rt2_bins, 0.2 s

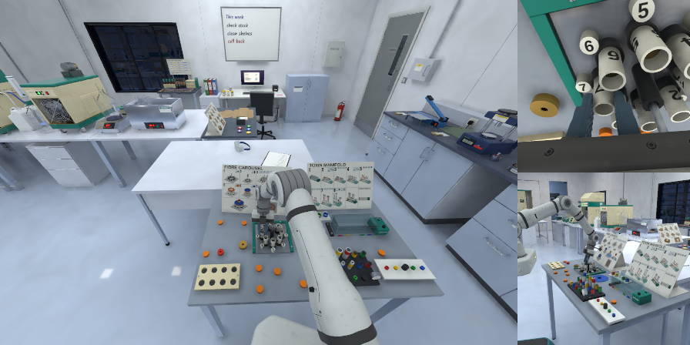R 530 307 57, -34 -7 -94, 21 -98 0, 23. Base. Camera 7 175 857, 77 22 -60, 28 -96 0

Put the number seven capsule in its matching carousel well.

0 128 128 128 128 128 128 179 128 128 128
